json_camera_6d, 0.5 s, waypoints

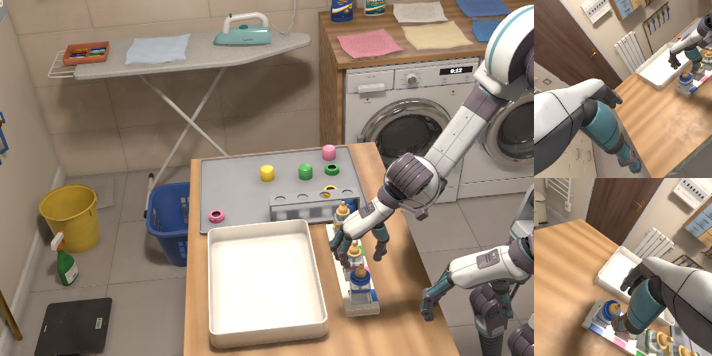R 237 199 1528, 7 80 60, -99 14 -6, 60, tips 21 18 153, 30 98 154, 6 98 154. L 381 248 1154, 6 80 60, 99 3 -14, 119, tips 21 14 152, 30 -130 154, 6 -130 154. Base. Camera 1268, -6 -80 -60
{"right": {"position": [0.237, 0.199, 1.528], "rotation": [0.132, 0.587, -0.799, -0.989, 0.137, -0.063], "gripper": 0.060, "thumb": [0.021, 0.018, 0.153], "index": [0.030, 0.098, 0.154], "middle": [0.006, 0.098, 0.154]}, "left": {"position": [0.381, 0.248, 1.154], "rotation": [0.128, -0.599, 0.790, 0.990, 0.030, -0.137], "gripper": 0.119, "thumb": [0.021, 0.014, 0.152], "index": [0.030, -0.130, 0.154], "middle": [0.006, -0.130, 0.154]}, "base": [0.000, 0.000, 0.000]}

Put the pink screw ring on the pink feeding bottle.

{"right": {"position": [0.118, 0.137, 1.620], "rotation": [0.450, 0.517, -0.729, -0.890, 0.325, -0.319], "gripper": 0.060, "thumb": [0.021, 0.018, 0.153], "index": [0.029, 0.098, 0.154], "middle": [0.006, 0.098, 0.154]}, "left": {"position": [0.381, 0.249, 1.155], "rotation": [0.128, -0.599, 0.790, 0.990, 0.030, -0.138], "gripper": 0.119, "thumb": [0.021, 0.014, 0.152], "index": [0.030, -0.130, 0.154], "middle": [0.006, -0.130, 0.154]}, "base": [0.000, 0.000, 0.000]}
